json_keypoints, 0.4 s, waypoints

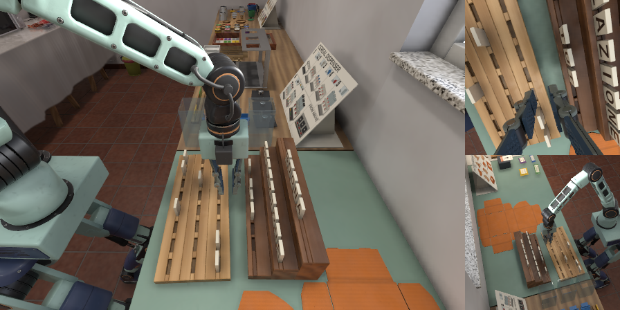R 487 53 144, 1 0 -100, 100 3 1, 22. Base. Camera 518 -292 580, -3 72 -69, 100 3 -2
{"arm": {"points": [486.0, 53.2, 264.2, 466.6, 52.6, 143.9, 508.4, 53.8, 144.4]}, "base": [0.0, 0.0, 0.000]}

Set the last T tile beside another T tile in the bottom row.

{"arm": {"points": [335.7, 62.4, 213.9, 315.0, 60.8, 93.9, 356.7, 63.7, 94.0]}, "base": [-0.1, 0.2, 0.000]}
